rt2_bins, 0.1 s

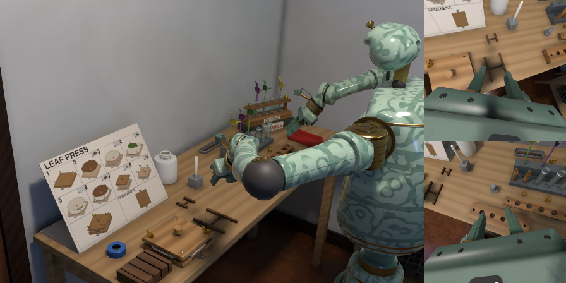R 472 -248 1028, 54 29 -79, 47 -88 0, 42. L 468 243 1023, 52 -29 -80, -49 -87 0, 42. Base. Camera -230 1359 1759, 50 -76 -42, -82 -57 4

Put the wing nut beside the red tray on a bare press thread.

0 128 128 128 128 128 128 157 128 128 128 128 128 128 158 124 118 128
